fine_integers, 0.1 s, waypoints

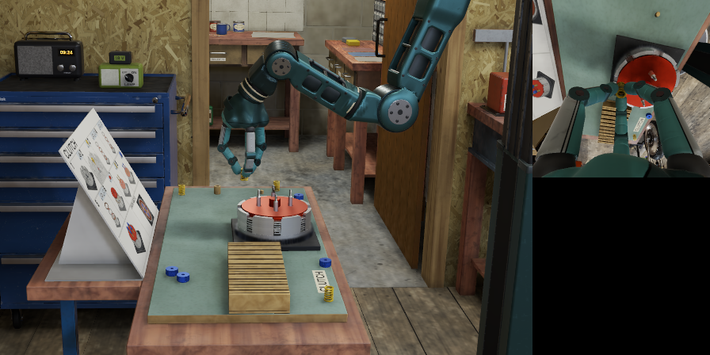R 507 65 162, 1 0 -100, -97 24 -1, 11, tips 0 -14 152, 12 7 152, -12 7 152. Base. Camera 440 1655 597, 1 -96 -27, -100 -2 2
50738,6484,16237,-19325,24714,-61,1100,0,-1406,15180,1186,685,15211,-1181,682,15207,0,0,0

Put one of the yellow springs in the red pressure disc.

48285,7703,16160,-19688,24498,46,0,0,-406,14675,-200,-78,14413,202,-79,14410,31,0,-2
